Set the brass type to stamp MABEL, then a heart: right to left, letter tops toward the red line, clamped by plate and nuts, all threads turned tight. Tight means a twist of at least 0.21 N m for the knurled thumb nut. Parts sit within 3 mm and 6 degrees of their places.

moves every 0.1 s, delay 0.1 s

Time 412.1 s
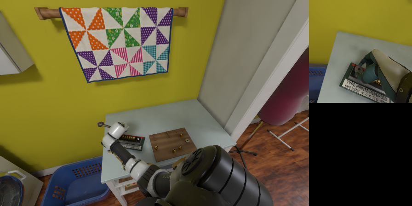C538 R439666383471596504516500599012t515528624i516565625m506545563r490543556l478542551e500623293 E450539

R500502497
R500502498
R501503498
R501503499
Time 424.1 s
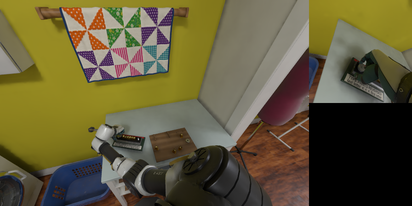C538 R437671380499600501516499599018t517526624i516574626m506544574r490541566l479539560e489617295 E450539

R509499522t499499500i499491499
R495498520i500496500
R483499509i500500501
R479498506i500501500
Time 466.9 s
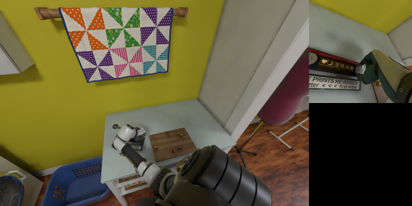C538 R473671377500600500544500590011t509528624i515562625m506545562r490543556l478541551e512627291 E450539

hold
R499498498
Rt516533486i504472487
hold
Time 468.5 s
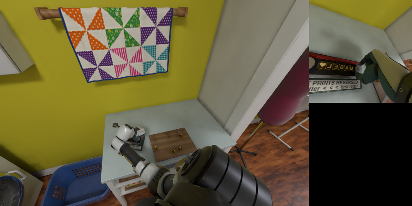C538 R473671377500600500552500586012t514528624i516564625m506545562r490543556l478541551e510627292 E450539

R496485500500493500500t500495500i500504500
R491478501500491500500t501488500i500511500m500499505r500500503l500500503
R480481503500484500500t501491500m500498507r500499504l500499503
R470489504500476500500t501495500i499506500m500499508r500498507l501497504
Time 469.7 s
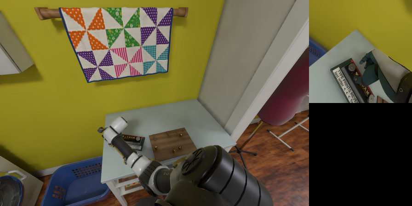C538 R441664382500600500463500593028t515517624i515576625m506543574r490541565l479540559e501622297 E450539

R493506499500494501500r500499501
R499502499500498501500
R501499499
hold
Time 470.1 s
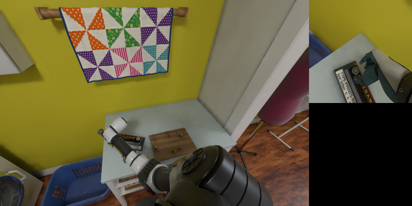C538 R439666383500600500455500590028t515517624i515576625m506543574r490540566l478539560e500621298 E450539

hold
R500504498t500505500i500495500
R500510498
R500511498i500495500
R500507499t500504500i500495500
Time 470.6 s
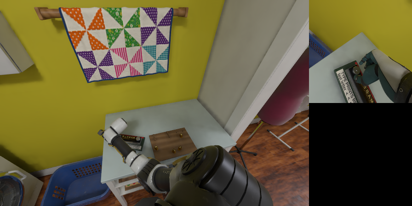C538 R439669383500600500456500590023t515520624i515573625m506543574r490540566l478539560e500621298 E450539

R500504499i500495500
Rt500503500i500495500
Rt500503500i500494500
Rt500504500i500494500
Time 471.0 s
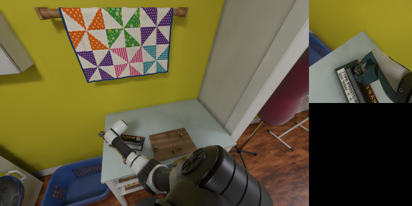C538 R439671383500600500456500590016t515524624i515567626m506543574r490540566l478539560e500621298 E450539

Ri500499499
Rt500506499i501492498
R501499498t501518495i503480493m500500497r500501498l501500498
Rt503529489i506469487r500500497
Rt503532488i506467485m500500497l501500497
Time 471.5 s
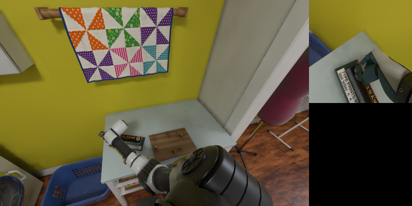C538 R439671383500600500456500590012t515527624i515565625m507543573r490540565l479539559e500621298 E450539

Rt503531488i507466485m500500497r500500497
R500498498500503500500t502531488m500500497r500500497l501500497
R500498498500507500500m500500497
R500498498500511500500m500500497r500500497l500500498
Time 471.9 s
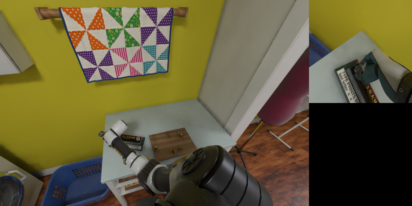C538 R439671383500600500457500590011t516528624i515564626m507544569r490540562l479539556e499621298 E450539

R500498498500514500500m500500497l500500498
R500498498500516499500
R501498498500517499500m500500497r500501497l500501498
R501498499500517500500
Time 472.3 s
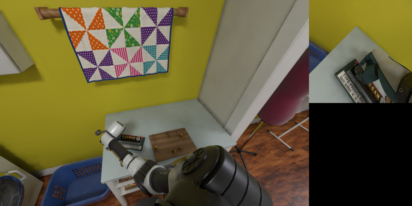C538 R439671382500600500477500597011t511528624i515563626m507544566r490540559l479540553e496620297 E450539

R502498499500517500500t509531487m500501498l500501498
R502498498500517499500
R502498498500517499500t511531488i506468485m500501499r500502499l500501499
R501498498500517499500
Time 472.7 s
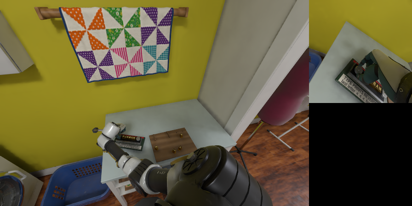C538 R439671383500600500500500600010t508528623i515563625m507545563r490541557l478541551e492619297 E450539

R501498498500516500500t514531488
R501498497500511500500
Rt516531488
hold
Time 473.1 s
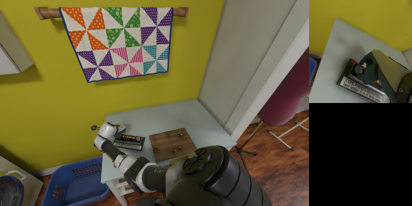C538 R439671383500600501517500599010t507529623i518562626m507545563r490543556l478541551e489616298 E450539

Rt518532487i504469485
hold
R501498497500503499500
R501498497500506499500t519532487
R501498497499509500500
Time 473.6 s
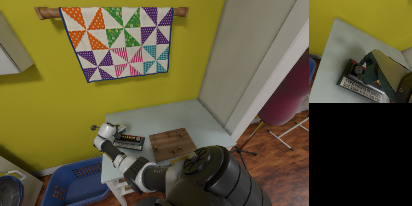C538 R439671383500600501518499598010t507529623i517562626m507545563r490543556l478541551e488616297 E450539

R501498497499509500500t520532486
R500498498500499500500
Rt522533486i505470485
hold
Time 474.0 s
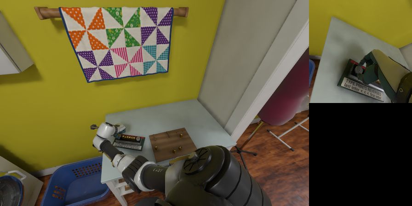C538 R439671383500600501522499598010t508528623i517562626m507545563r490543556l478541551e487615298 E450539

hold
Rt521533485i506470486
Rt517529489i505474489
R501497498500499500500t508513497i501489496
R501497498500495500500t499500500i500501500
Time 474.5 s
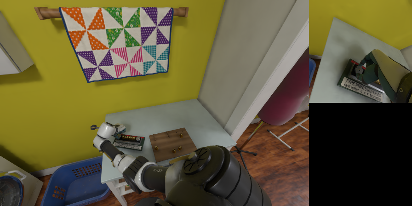C538 R438671383500600501521499598012t510527624i515563625m507545563r490543556l478541551e487615298 E450539

R501496499501493500500t499497500i500502500
R502495499501494500500t499495500i500504500
R502487498500496500500t502487500i500513500m500499504r500500503l500500502
R501478497501499501500t504487500i500517499m500499506r500499504l500499503
